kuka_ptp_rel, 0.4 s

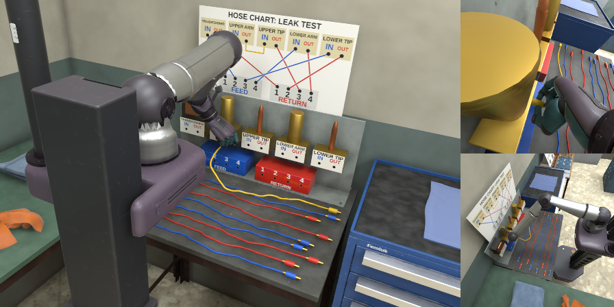R joints 0 83 39 62 92 -67 -12, 682 109 118, 38 13 -91, -8 -98 -17, 2, tips 15 35 105, 18 59 108, 6 45 62, -10 43 56, -22 42 51. Torso joints 907. Base. Camera -553 -469 802, 80 36 -47, 44 -90 5

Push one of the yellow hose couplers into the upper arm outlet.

PTP_REL {A1 0.82, A2 -1.34, A3 -0.34, A4 3.45, A5 -1.08, A6 1.11, A7 1.26}
GRIP(6.7)
SET_thumb({thumb_x -5.1, thumb_y -23.9, thumb_z 12.6})
SET_index({index_x -4.7, index_y 25.2, index_z 15.4})
SET_base({forward 0.3, left 0.1, turn_left -0.01})
